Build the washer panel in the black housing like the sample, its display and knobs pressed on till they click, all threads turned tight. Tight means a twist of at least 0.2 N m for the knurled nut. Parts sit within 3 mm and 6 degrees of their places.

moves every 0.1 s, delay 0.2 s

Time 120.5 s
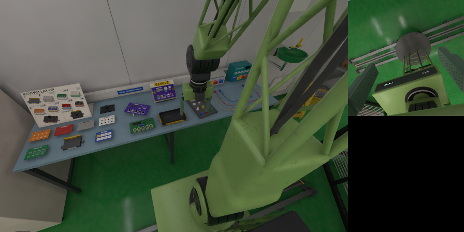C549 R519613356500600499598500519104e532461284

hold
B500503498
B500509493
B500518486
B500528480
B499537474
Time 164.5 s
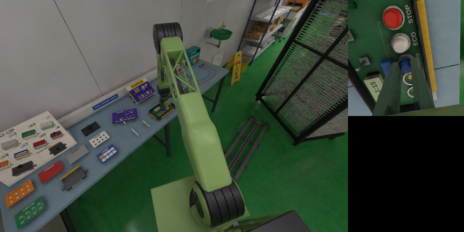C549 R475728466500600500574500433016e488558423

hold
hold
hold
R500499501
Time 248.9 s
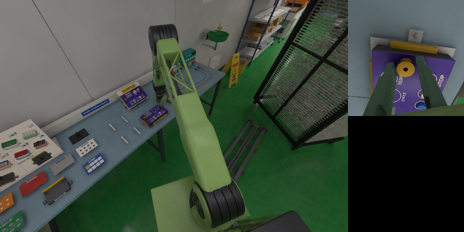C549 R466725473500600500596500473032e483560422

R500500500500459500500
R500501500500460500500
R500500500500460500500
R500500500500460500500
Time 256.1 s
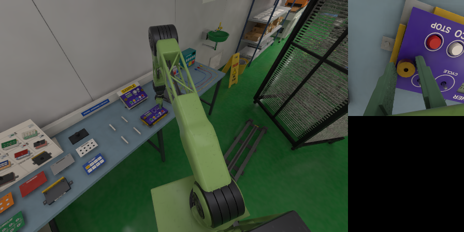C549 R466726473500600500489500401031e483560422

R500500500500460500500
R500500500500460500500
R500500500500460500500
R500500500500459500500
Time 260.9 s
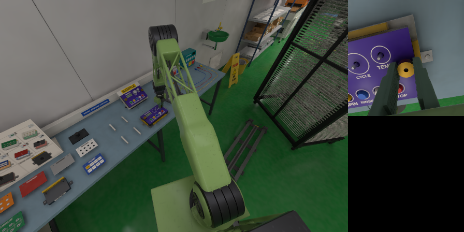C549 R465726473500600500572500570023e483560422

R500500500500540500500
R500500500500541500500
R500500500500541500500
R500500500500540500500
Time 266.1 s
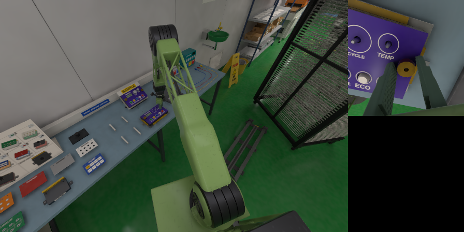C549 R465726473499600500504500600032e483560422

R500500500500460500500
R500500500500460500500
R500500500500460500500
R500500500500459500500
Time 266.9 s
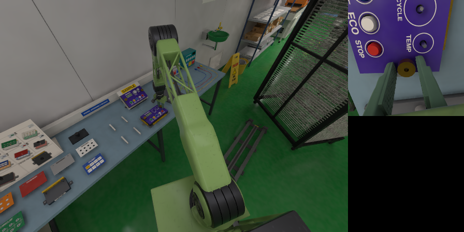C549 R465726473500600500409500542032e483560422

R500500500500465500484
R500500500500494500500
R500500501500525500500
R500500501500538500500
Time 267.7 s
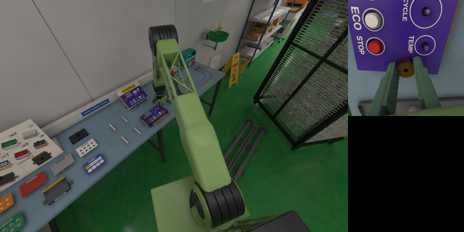C549 R465726473500600500416500554024e483560422

R500500500500541500500
R500500500500541500500
R500500500500540500500
R501500500500540500500
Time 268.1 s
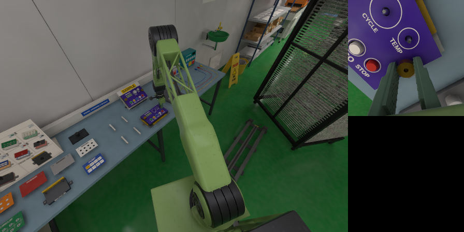C549 R465726473500600500463500593024e483560422

R501500500500541500500
R500500500500541500500
R500500500500540500500
R500500500500540500500
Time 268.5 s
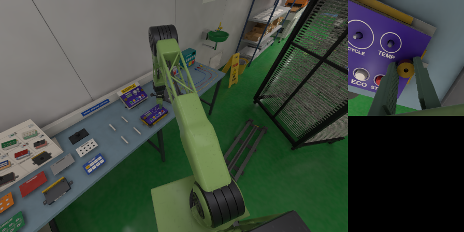C549 R466726473500600500517500599024e483560422

R500500500500541500500
R500500500500541500500
R500500499500540500500
R500500499500540500500
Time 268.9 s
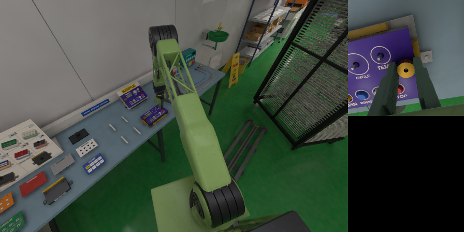C549 R466726473500600500572500570024e483560422

R500500499500541500500
R500500500500541500500
R500500500500540500500
R499500500500540500500
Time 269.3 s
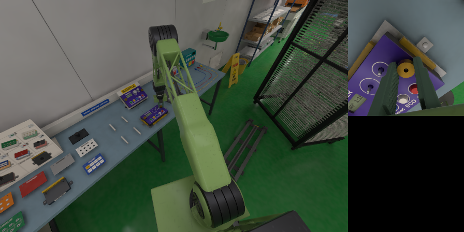C549 R466726473500600500600500507024e483560422

R499500499500541500500
R500500499500541500500
R500500500500540500500
R500500500500540500500
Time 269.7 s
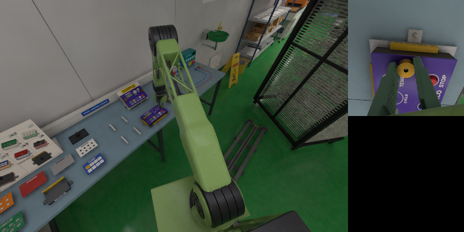C549 R466726473500600500585500447024e483560422

R500500500500540500500
R500500500500541500500
R500500500500541500500
R499500500500540500500
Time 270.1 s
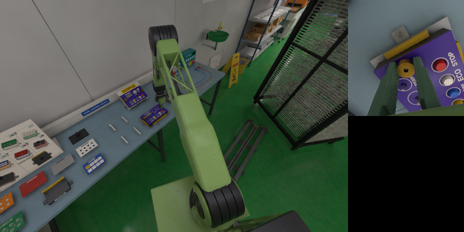C549 R466726473500600500546500411024e483560422

R499500500500540500500
R500500500500541500500
R500500500500541500500
R500500500500540500500
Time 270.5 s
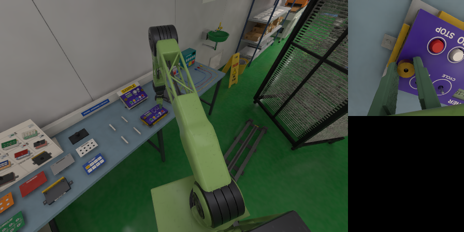C549 R465726473500600500485500401024e483560422

R500500500500540500500
R500500500500540500500
R500500500500538500500
R500500500500524500500
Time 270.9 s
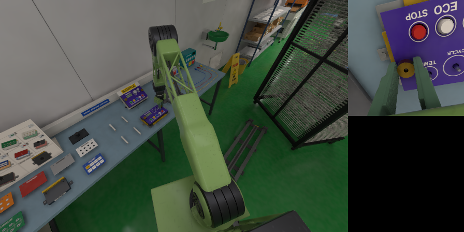C549 R465726473500600500430500429024e483560422

hold
hold
hold
R500500501500482500510
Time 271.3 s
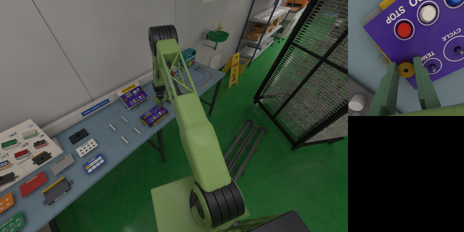C549 R465726473500600500413500451024e483560422

R500500501500465500507
R500500500500460500500
R500500500500460500500
R500499500500460500500
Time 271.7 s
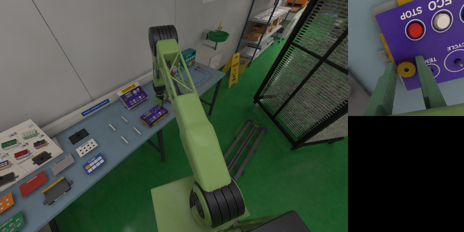C549 R465726473500600500434500425032e483561422

R500500500500459500500
R500500500500459500500
R500500500500460500500
R500500500500460500500
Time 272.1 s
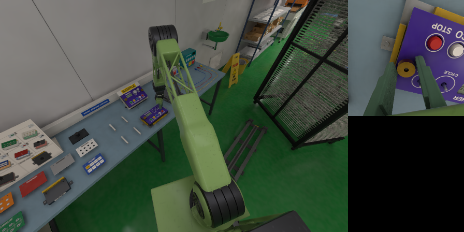C549 R465726473500600500491500400032e483560422

R500500500500460500500
R500500500500460500500
R500500500500460500500
R500500500500459500500
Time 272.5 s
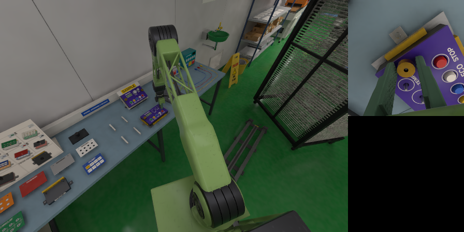C549 R465726473500600500550500413032e483560422

R500500500500459500500
R500500500500460500500
R500500500500460500500
R500500500500460500500
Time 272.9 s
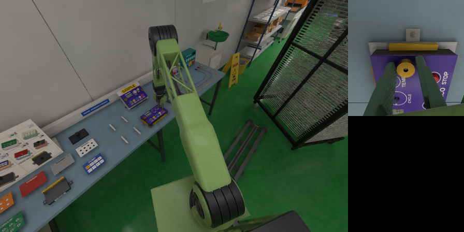C549 R465726473500600500591500459032e483560422

R500500500500460500500
R500500500500459500500
R500500500500459500500
R500500500500460500500
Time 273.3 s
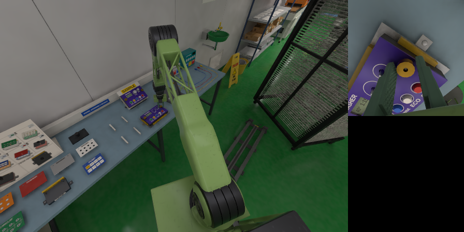C549 R465726473500600500598500520032e483560422

R500500500500460500500
R500500500500460500500
R500500500500460500500
R500500500500459500500
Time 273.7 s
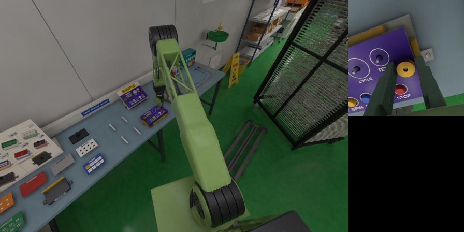C549 R465726473500600500568500574032e483560422

R500500500500459500500
R500500500501460500500
R500500500501460500500
R500500500500460500500
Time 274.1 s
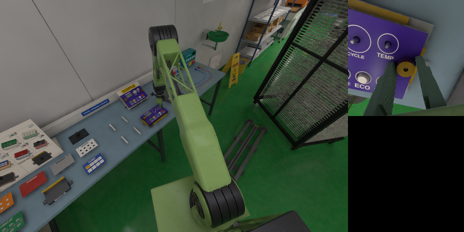C549 R465726473500600500504500600032e483560422

R500500500500460499500
R500500500500459499500
R500500500500459500500
R500500500500460500500
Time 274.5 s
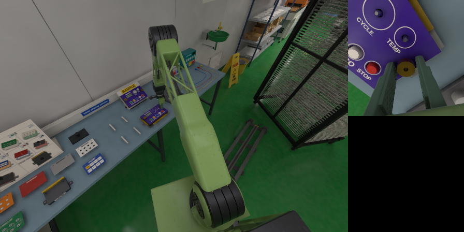C549 R465726473500600500445500583032e483560422

R500500500500460500500
R500500500500460500500
R501500500500460500500
R500500500500460500500
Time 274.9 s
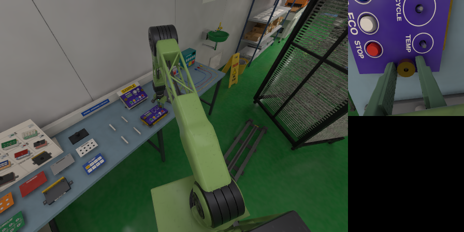C549 R465726473500600500410500543032e483560422

R500500500500465500482
R500500500500494500500
R500500500500525500500
R500500500500538500500
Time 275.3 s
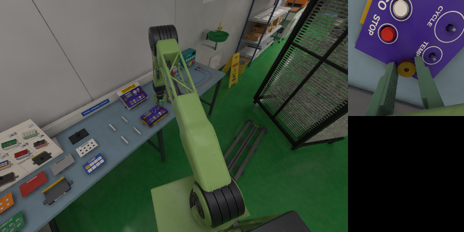C549 R466726473500600500400500493025e483560422

R500500500500541500500
R500499500500541500500
R500499500500540500500
R500499500500540500500
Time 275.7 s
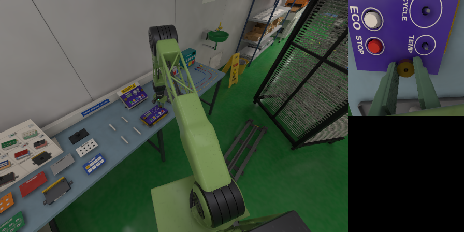C549 R466726473500600500412500548024e483560422

R500499500500541500500
R500499500500541500500
R500499500500540500500
R500499500500540500500
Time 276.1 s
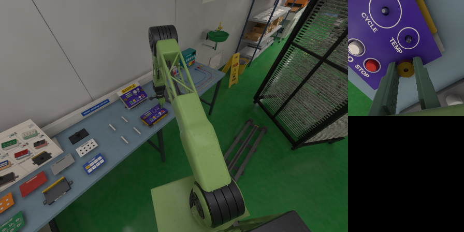C549 R466726473500600500457500590024e483560422

R500499500500541500500
R500499500500541500500
R500499500500540500500
R500499500500540500500
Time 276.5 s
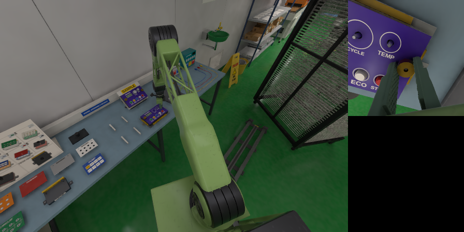C549 R466726473500600500518500598024e483561422

R500499500500541500500
R500499500500541500500
R500499500500540500500
R500499500500540500500
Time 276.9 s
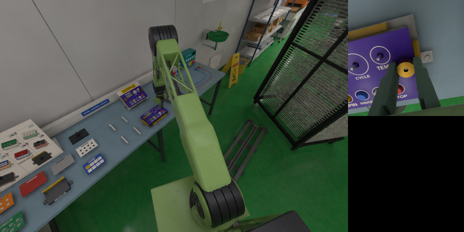C549 R466726473500600500577500564024e483561422

R500499500500541500500
R500499500500541500500
R500499500500540500500
R500499500500540500500
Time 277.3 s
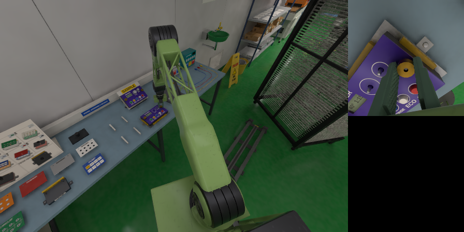C549 R466726473500600500600500507024e483561422

R500499500500540500500
R500500500500541500500
R500499500500541500500
R500500500500541500500
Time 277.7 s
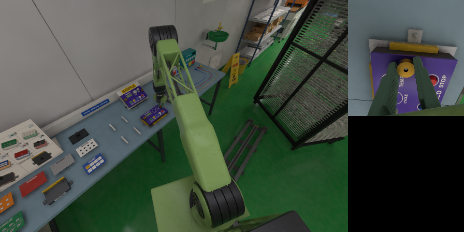C549 R466726473500600500585500448024e483561422

R500500500500542500500
R499500500500542500500
R499500500500541500500
R500500500500541500500
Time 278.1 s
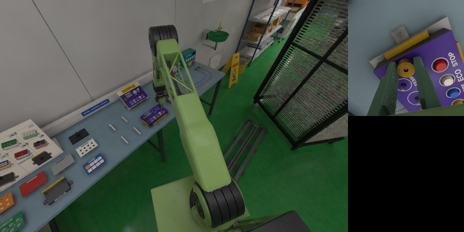C549 R466726473500600500546500411025e483561422

R500500501500539500500
R500500500500525500500
R500500500501510500500
hold
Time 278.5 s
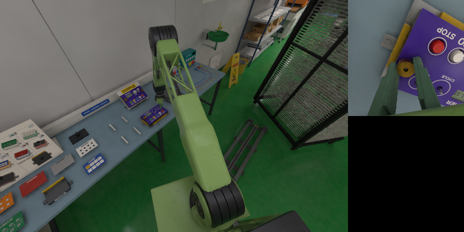C549 R465726473500600499492499400024e483561422

hold
R500500500500518500500
R500500500500531500500
R500500500500523500500
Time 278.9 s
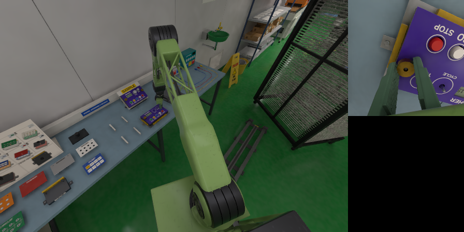C549 R465726473500600500485500401024e483560422

hold
hold
hold
R500500500500501500510
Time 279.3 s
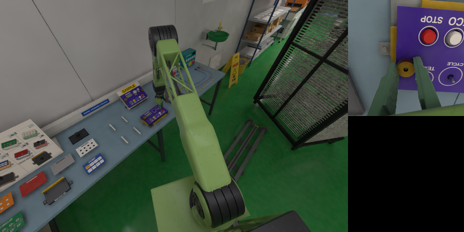C549 R465726473500600500459500409024e483561422

hold
hold
hold
R500494501500499500500
R501485503500496500500
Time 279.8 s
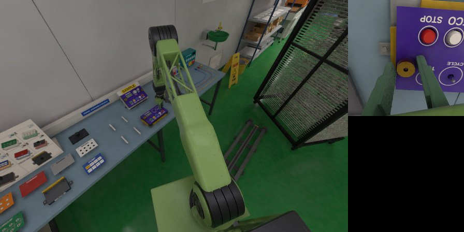C549 R465726473500600500459500409035e483561422

R503484508500492500510
R505492513500488500500
R505499516500484500500
R506500517500483500500
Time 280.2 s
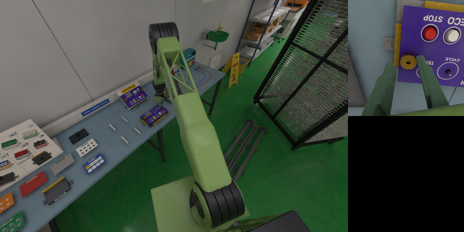C549 R466721475500600500464500407035e484557421

R506500517500483500500
R505501517500483500500
R505500518500483500500
R506499518500483500500
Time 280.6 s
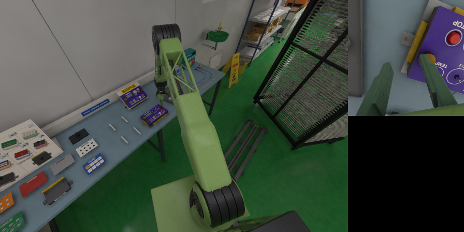C549 R469721482500600500489500401045e487560423

R506500517500483500500
R505500517500482500500
R505500517501482500500
R506500518501483500500
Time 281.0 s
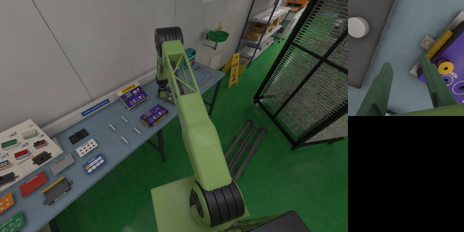C549 R471721490500600500516500401045e490563425

R506500518500483500500
R505500517500483500500
R505500517500483500500
R506500517500483500500
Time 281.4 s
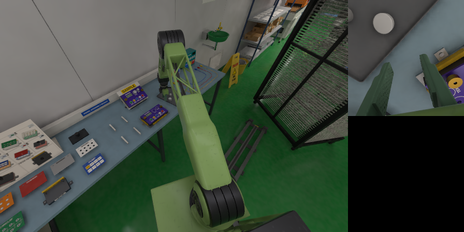C549 R473721498500600500542500409045e492567428

R506501518500483500500
R505500518501483500500
R505500517501483500500
R505500516500484500500
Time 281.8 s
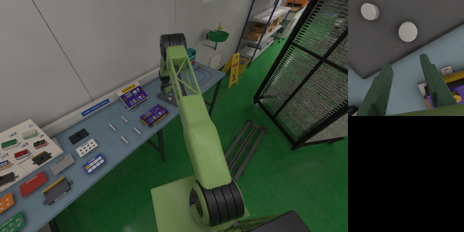C549 R476721505500600499564500423045e495572430

R504504513500487500500
R503512508500493500500
R501513503500497500500
R500507501
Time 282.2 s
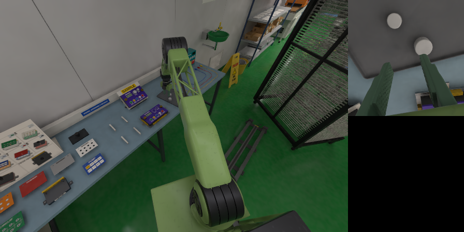C549 R478722513500600500581500442045e497578433

hold
hold
R500501500
hold
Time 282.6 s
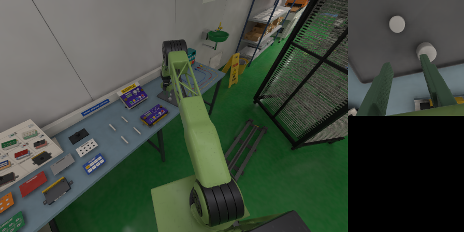C549 R478725513500600500582500443045e497580434

R502500499
R508500494
R514499490
R516499489
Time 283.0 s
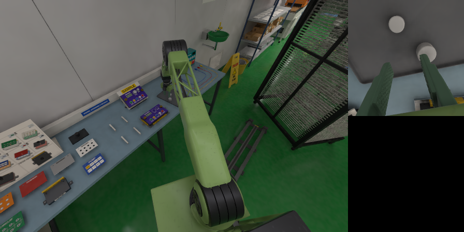C549 R478725513500600500582500443045e497580434

R514500489
R508500493
hold
hold
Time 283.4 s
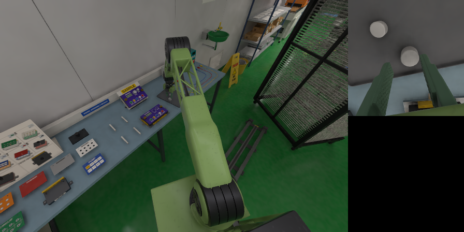C549 R485725508500600500582500443045e501575433

hold
R500508500
R500517500
R500520501
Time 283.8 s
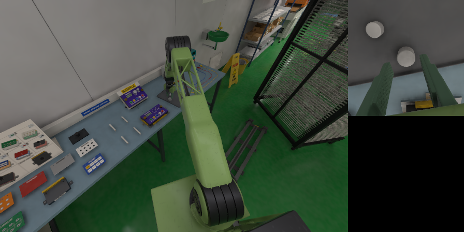C549 R485725508500600500582500443045e501575433

R500516500
R500509500
hold
hold
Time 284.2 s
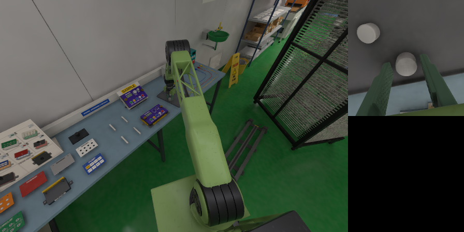C549 R485732508500600500582500443045e501581435

R500499500500500500478
R500500500
hold
hold
